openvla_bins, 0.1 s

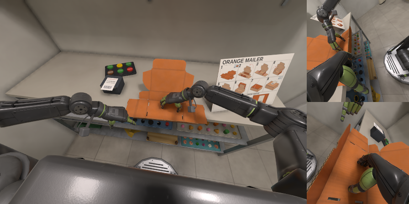R 103 41 630, -1 58 82, -95 -25 17, 80, tips 16 -2 124, 20 93 126, 3 94 125, -13 95 122, -28 96 107. L -155 120 529, 0 60 80, -99 13 -9, 72, tips 15 12 123, 15 -105 123, 6 -43 74, -10 -40 66, -22 -39 60. Base. Head 8 54. Camera 1407, 0 -59 -80

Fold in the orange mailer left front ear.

128 128 128 128 128 128 209 128 128 128 128 128 128 128 128 128 128 128 128 128 128 128 128 128 128 128 128 128 191 128 128 128 128 128 128 128 128 128 128 128 128 128 128 128 128 128 128 128 128
